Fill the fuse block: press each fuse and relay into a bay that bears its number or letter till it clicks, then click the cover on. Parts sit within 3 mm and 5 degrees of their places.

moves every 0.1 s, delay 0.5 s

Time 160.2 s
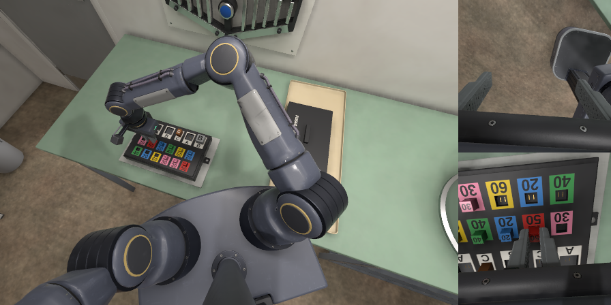C566 R427670340500600500405500532013e500582340 L374599256500600500594500535110e426542197 E485566

R501499499
R501497499
hold
hold
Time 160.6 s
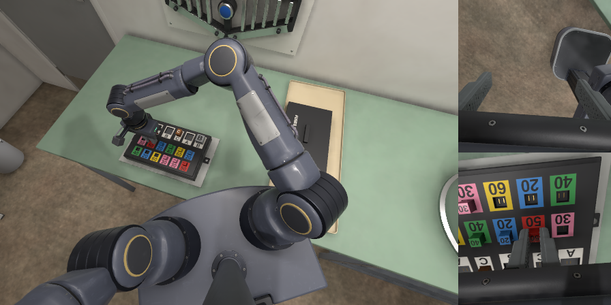C566 R427671340500600500405500532013e499583340 L374599256500600500594500535110e426542197 E485566

hold
R501497499500500500514
hold
hold
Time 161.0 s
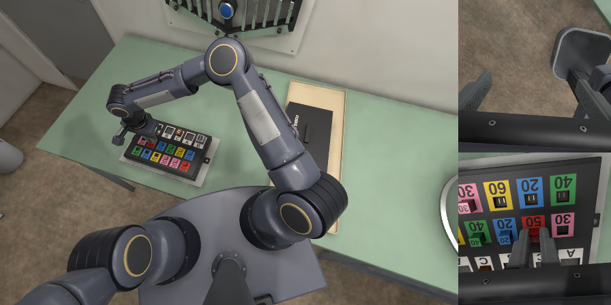C566 R427671339500600500405500532013e500582339 L374599256500600500594500535110e426542196 E485566

hold
hold
hold
R501497500
R501485500
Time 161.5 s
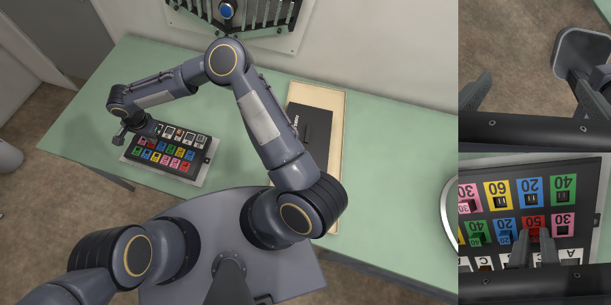C566 R427671339501600500405501532013e499582339 L374599256500600500594500535110e426542196 E485566

R501471499
R501466499
R501469499e506488498
R501481500
hold
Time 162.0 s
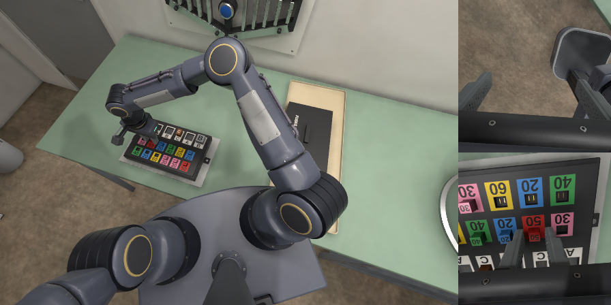C566 R427670339501600500405501532027e500582339 L374599256500600500594500535110e426542196 E485566

hold
hold
hold
hold
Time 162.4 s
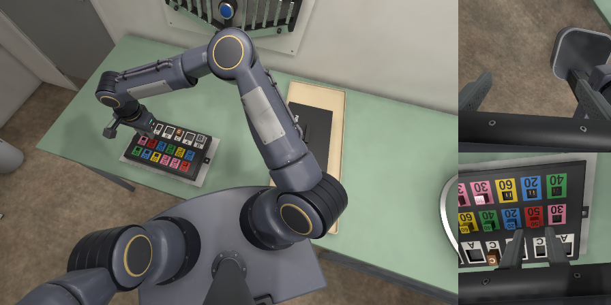C566 R427658339500600500405500532027e502576338 L374599256500600500594500535110e426542197 E485566

R502500499
hold
R502499500
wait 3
B498507500
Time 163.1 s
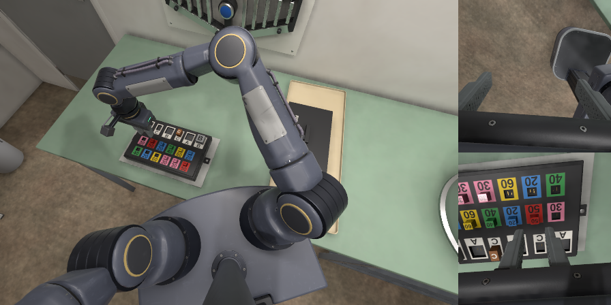C566 R427657339501600500405501532027e502576338 L374599256500600500594500535110e426542197 E485566

B494519500
B489533500
B486544501
B483554501
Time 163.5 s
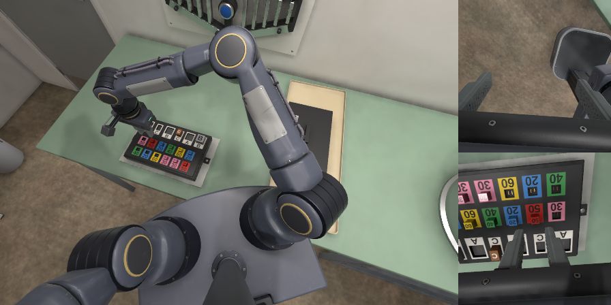C566 R427657340501600500405501532027e502576338 L374599256500600500594500535110e426542197 E485566

B481560501
B480561500
B481559501
B483554501
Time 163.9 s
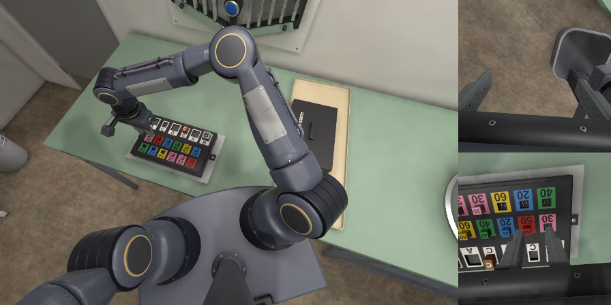C566 R427657339500600500405500532027e503575339 L374599255500600500594500535110e427542197 E485566

B485546501
B489535500
B493521500
hold
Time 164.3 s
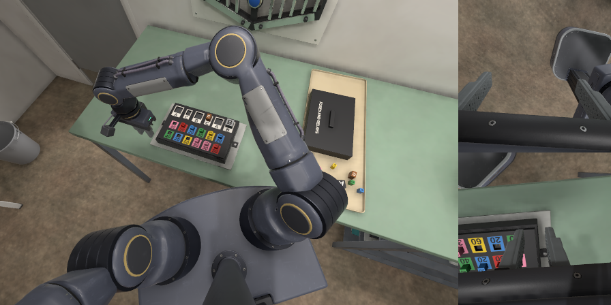C566 R427657340501600500405501532027e505576340 L374599256500600500594500535110e429542198 E485566

hold
hold
hold
hold
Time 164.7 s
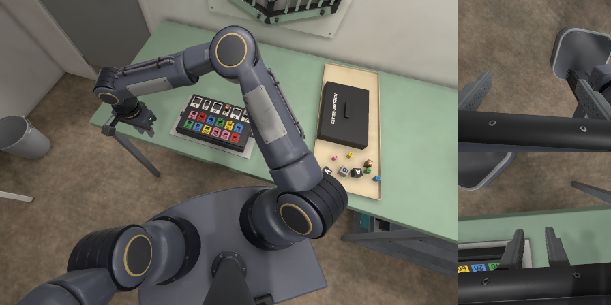C566 R428657340501600500405501532027e505575340 L375599256500600500594500535110e428542198 E485566

hold
hold
R516500500500505500514
R531502500500511500500
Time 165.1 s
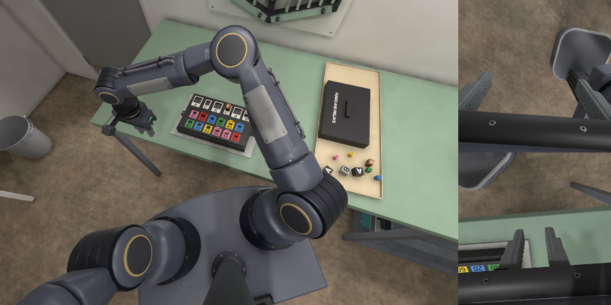C566 R427657340500600500405500532027e502575338 L375599256500600500594500535110e426542196 E485566

R548503500500516500500
R558504500500519500500
R564504501500522500500
R563504500500522500500e549480501
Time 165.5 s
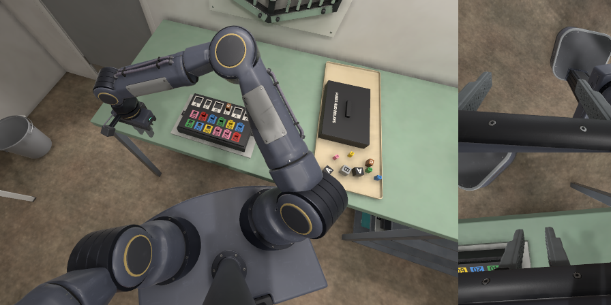C566 R428657339500600500405501532027e502576338 L374599256500600500594500535110e426542197 E485566

R563504500500522500500
R564505501499522500500
R565505501499523500500
R564505500500522499500
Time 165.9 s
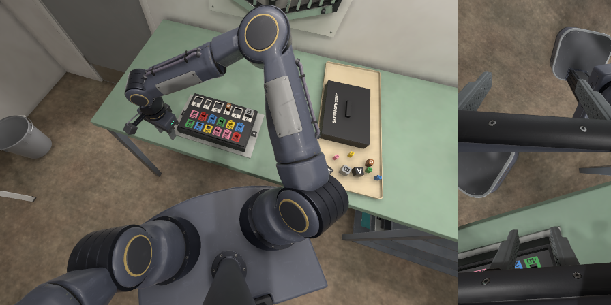C566 R448659340500600500416500554041e516568341 L374599256500600500594500535110e426542196 E485566

R564504500500522499500
R564504500500522500500
R564505500500522500500
R565505499500522500500e539487475
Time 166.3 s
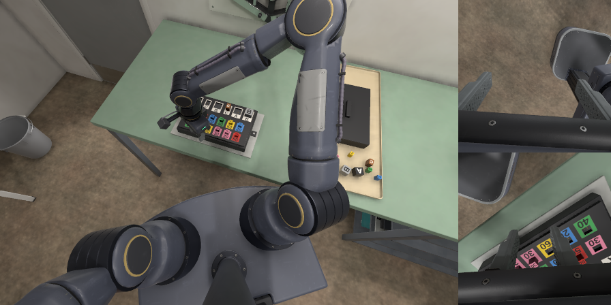C566 R474661341500600500437500578041e536559340 L374599256500600500594500535110e426542197 E485566

R563505498500522500500e536488474
R564505496500523500500e532488471
R563505493500523499500e527488469
R563504491500523499500
